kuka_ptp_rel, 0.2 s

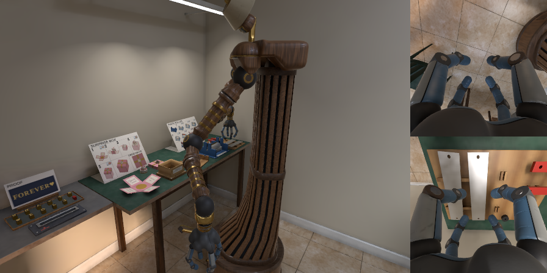R joints 38 32 74 85 -31 -94 -36, 126 -819 94, 0 0 -100, 25 -97 0, 82, tips 0 -51 179, 51 0 179, 0 51 179, -51 0 178. L joints 15 41 101 81 -42 -76 13, 257 738 -2, 0 0 -100, 52 -86 0, 59, tips 0 40 179, 39 0 179, 0 -39 179, -39 0 179. Torso joints 576. Base. Camera 190 1549 826, 8 -95 -30, -100 -8 0

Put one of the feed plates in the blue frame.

R: PTP_REL {A1 0.29, A2 -0.24, A3 0.04, A4 -1.27, A5 0.27, A6 1.18, A7 0.34}
R: GRIP(82.7)
L: GRIP(59.3)
